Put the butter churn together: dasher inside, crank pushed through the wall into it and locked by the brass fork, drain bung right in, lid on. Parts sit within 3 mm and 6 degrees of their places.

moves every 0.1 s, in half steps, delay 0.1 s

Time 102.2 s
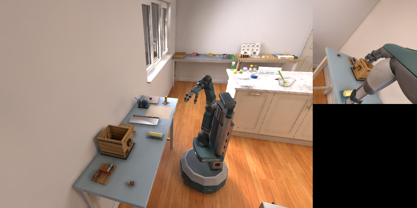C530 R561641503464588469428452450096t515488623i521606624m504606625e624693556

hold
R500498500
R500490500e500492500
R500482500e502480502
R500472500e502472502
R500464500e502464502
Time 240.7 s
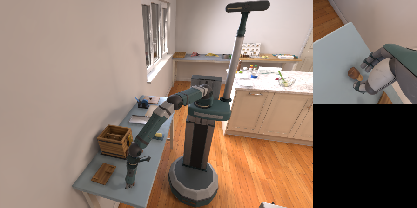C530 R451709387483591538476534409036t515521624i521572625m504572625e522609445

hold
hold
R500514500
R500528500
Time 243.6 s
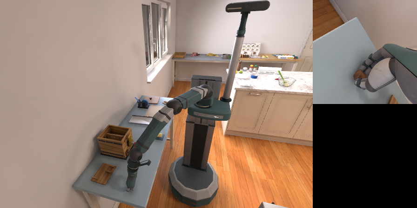C530 R452718387484591538476534409020t515528624i521562625m504564625e521616445

Rt501512497i500493498
Rt501514497i500492498m501496499
R500500500t501515496
R500484502
R503468506i499491497m500495498
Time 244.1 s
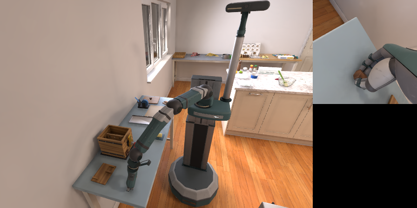C530 R452718387484591538476534409020t515529624i521562625m504564625e521616445

R510460523502498500500t500509498i499493498m500497499
R523466544504494500500
R533474565506492501500t501509498
R541480580506492501500
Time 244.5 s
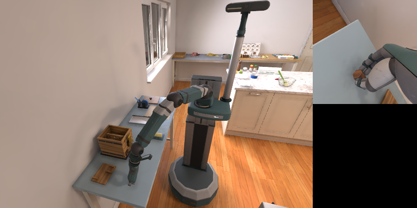C530 R456710395482590540479536409019t514529624i521563626m504563625e522600448

R544480590508492499500t502511497i500491497
R546480596508490499500t502513497i500490497m500497499
R547482598508490499500t502514496
R549482597508492499500
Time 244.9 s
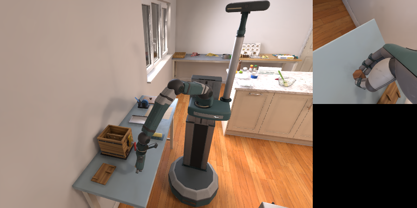C530 R465706414479588543485540410018t514529624i521563626m504563625e524582455

R549480597508492499500t502513496
R547480600508492499500
R545482598508494497500
R545482598508494497500
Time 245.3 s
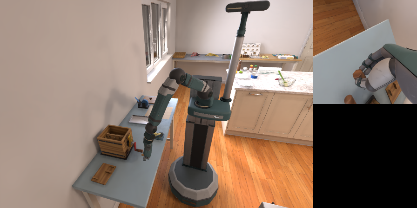C530 R475702435476586546489545411018t515530624i521563626m504563625e528570463

R547482598508494497500
R547480600508496497500
R545480600508498497500
R545482600508498497500
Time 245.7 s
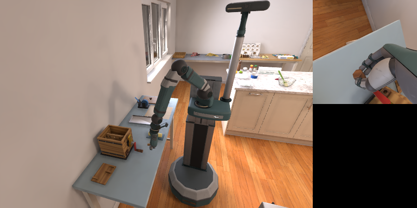C530 R484698452476584549493549413018t515530624i521563626m504563625e531562470

R545482600508500497500
R542482592
R526488560504500498500
R509496525
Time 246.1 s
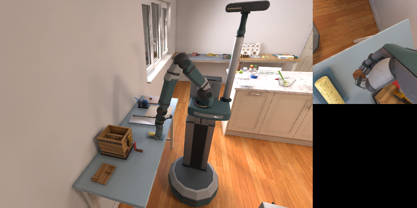C530 R494694472476582552494552415018t515530624i521563626m504563625e536554481

Rt502510497i499491497m500498499
Rt502508498i499492497
hold
Rm500499500
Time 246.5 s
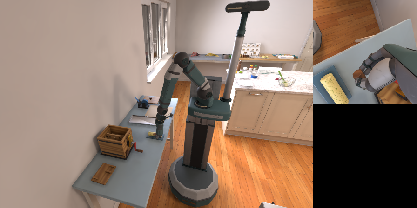C530 R494694473477582553494553415019t515529624i521563625m504562624e535554482

R498500500
hold
R498500500
hold
hold
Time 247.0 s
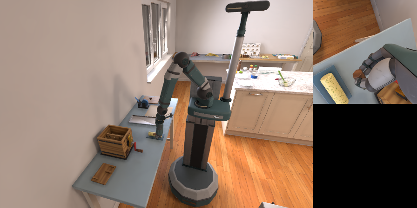C530 R493694473477582553494553415019t515529624i521563625m504562625e535554482

hold
B506500499
B517500497
B531500494
B542500491
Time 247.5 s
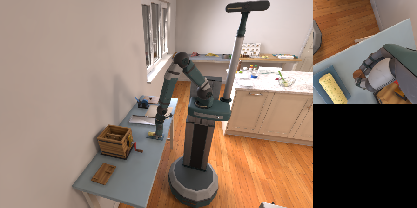C530 R493694471477582553494553415019t515529624i521563625m504562625e534554479

B551499489
B559499488
B565499488
B568499488
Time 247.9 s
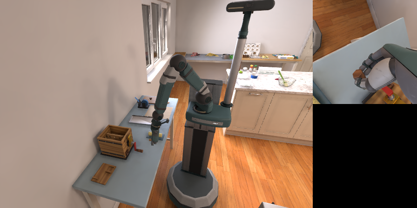C530 R483694451478582553491553416019t515529624i521563625m504562625e524554456

B567499488
B565499489
B560499490
B553499491
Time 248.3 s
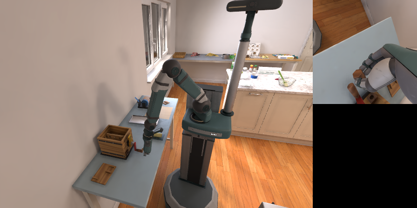C530 R472694431480582554489553416019t515529624i521563625m504562625e515554438

B543500493
B533500495
B520500496
hold
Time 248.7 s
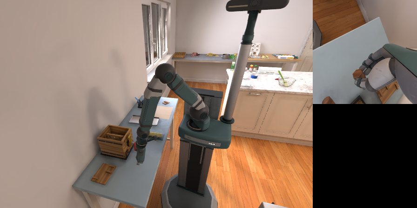C530 R464695416481582555487553416019t515529624i521563625m504562625e507554422

hold
hold
hold
hold
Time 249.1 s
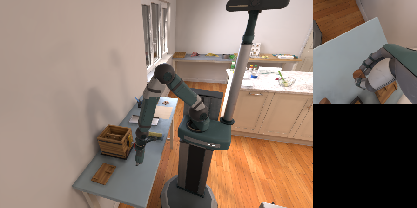C530 R463694415482582555486553416019t515529624i521563625m504562625e506554420

R500500500
hold
hold
hold
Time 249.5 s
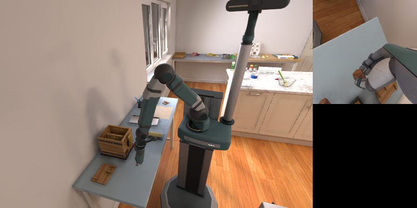C530 R463694415482582555486553416019t515529624i521563625m504562625e506554420

R479504530501504508500
R458508563499506514500
R450510576500508518500
R453514569502506518500t500510498i500492498
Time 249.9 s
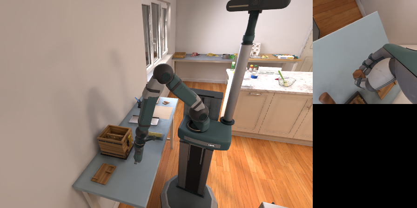C530 R459695421479581555482552417019t515529624i521563625m504562625e504555423

R464526556503504514500t501512497i500491497m500498499
R474542543503504510500t501513497i500490497m500497499
R481552532
R485552526502502504500t501512497i500491497
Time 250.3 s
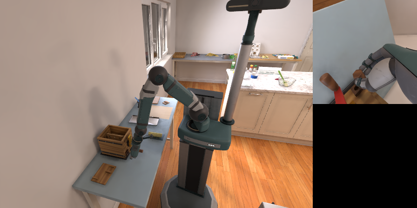C530 R450702433473578557473551418018t515529624i521563625m504563625e495562430

R484544524502500502500t501510498i499492498m500498499
R484534522502500500500t501508498i499493498
R490520515
hold
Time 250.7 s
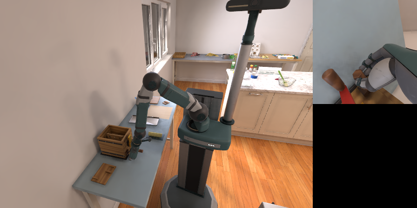C530 R447710438473577558472552419019t514529624i521563625m504563625e490568432

hold
hold
R500500500
hold
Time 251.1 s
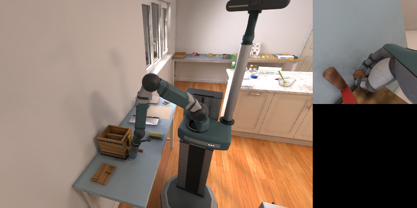C530 R447711438473576559472552419019t514529624i521563625m504563625e489569432

R496500502500500502500
R492500503
R490500503
R490500501
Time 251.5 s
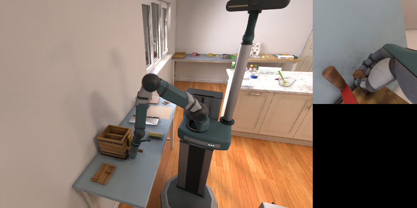C530 R446711439473576559472552419019t514529624i521563625m504563625e489569432

R492498501
R494498501
R494498503
R496498502
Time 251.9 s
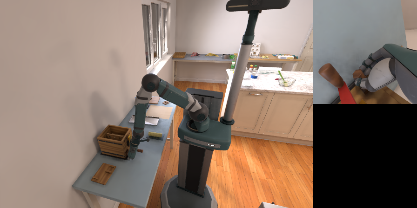C530 R444711439473576559472552419019t515529624i521563625m504562624e488570433

R496500504
R496502504t501510498i500492498
R496504502t501511497i500491497
R494504501t502513496
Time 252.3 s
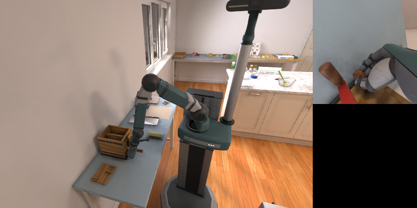C530 R444711440473576559472552420019t515529624i522563625m504562624e488570433

R494502499i499490497m500497499
R492500497
R492500499t500513496
hold
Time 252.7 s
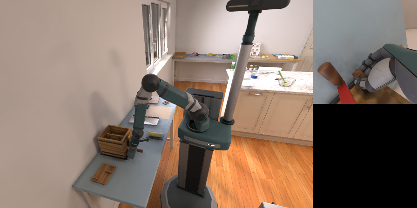C530 R444711439473576559472552420018t517529624i522563625m504562624e488570433

R494500503
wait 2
R498500500500500500500
hold
Rt498512497
hold
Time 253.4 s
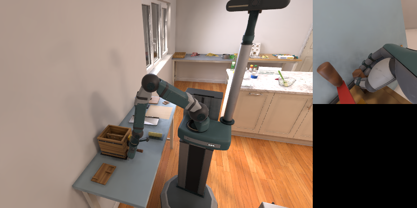C530 R444711439473576559472552420018t516529624i522563626m504562624e488570433

R500500500
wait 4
Rt499506499i500495499m500499500
Rt500499500i500501500m500501500
Rt500498500i500502500m500503500
Rt500496500i500504500m500505500
Rt500494500i500508500m500507501
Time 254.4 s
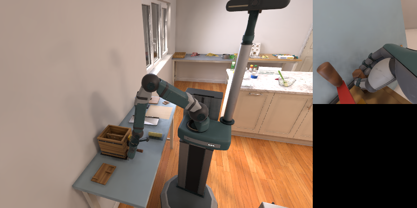C530 R444711439473576559472552420023t516527624i522565626m504565624e488570433

hold
Rt500497500i499504500m500504501
Rm500502500
R506500499t499500500
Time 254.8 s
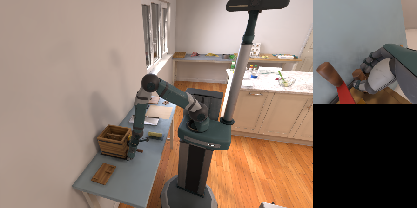C530 R444711439473576559472552420034t516522624i521572626m504570625e488570433

R516500496
R527500493500498502500
R539500488500496502500
R533500490
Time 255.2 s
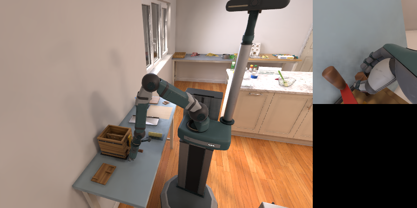C530 R447711438472576559472552419034t515522624i521572626m504571625e489569432

hold
R504500500
hold
hold
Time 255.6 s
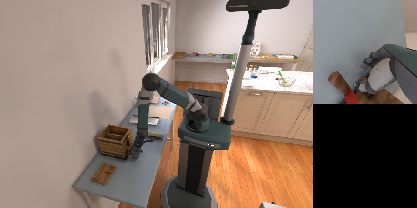C530 R451711437471576558473552419034t515522624i521572626m504571625e490568431

hold
R503500506t500505500i500493500m500495500
R505502512500502500500
R506502515500504500500t500505500i500493499m500495500
R507502513500504500500t500504500i500495499m500495500
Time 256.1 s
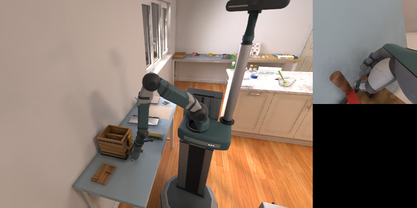C530 R451711439472576559472552419025t515526624i521566626m504567625e489568433

R505500512500504500500t500504500i500497500m500496500
R505500512t500504500
R503500508500502500500i500498500
R500500504i500499500
